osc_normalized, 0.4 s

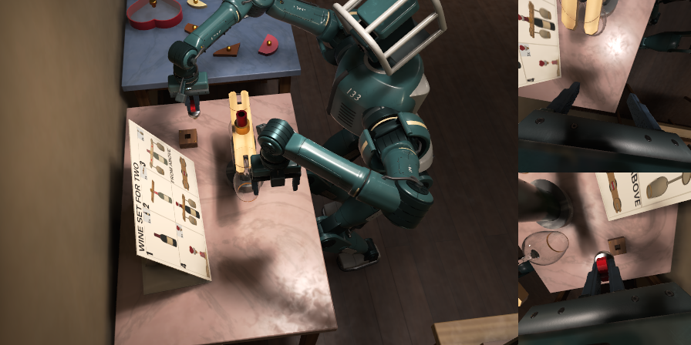R 560 -94 209, 0 0 -100, 100 -8 0, 14. L 391 289 299, -1 -1 -100, -100 9 1, 86. Base. Camera 537 874 1291, -10 -54 -84, -98 20 -1

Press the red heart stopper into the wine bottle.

[-0.254, 0.237, 0.454, 0.000, 0.000, 0.000, 0.99, 0.000, 0.000, 0.000, 0.000, 0.000, 0.000, -0.57, 0.000, 0.000, 0.000]
